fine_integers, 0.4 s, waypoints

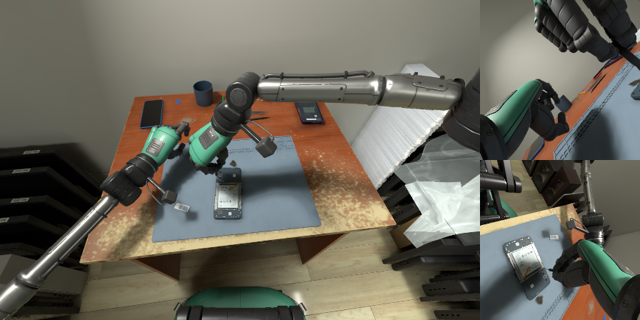R 436 64 845, 24 -6 -97, -47 87 -17, 0, tips 15 36 125, 21 47 122, 4 52 123, -9 33 67, -19 34 62. L 555 162 822, 74 -24 -63, -53 37 -76, 11, tips 17 -29 106, 18 -65 108, 7 -44 74, -10 -40 66, -21 -39 60. Base. Head 0 44. Camera 148 0 1258, 60 0 -80, 0 -100 0
43643,6372,84538,-7382,28181,-1765,0,1534,3613,12484,2102,4727,12207,416,5164,12293,-871,3284,6717,-1948,3380,6222,55498,16236,82211,-12325,20818,-8622,1061,1738,-2859,10626,1781,-6477,10775,654,-4362,7402,-957,-4005,6592,-2086,-3922,5966,0,0,0,25,7664

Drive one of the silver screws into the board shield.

43661,6373,84801,-7261,28220,-1779,0,1482,4098,12345,2084,4586,12095,444,4997,12247,-875,3195,6782,-1897,3340,6252,55498,16238,82207,-12325,20819,-8623,1114,1728,-2803,10649,1800,-6473,10777,654,-4367,7417,-962,-3998,6584,-2061,-3925,5979,1,6,3,38,7662
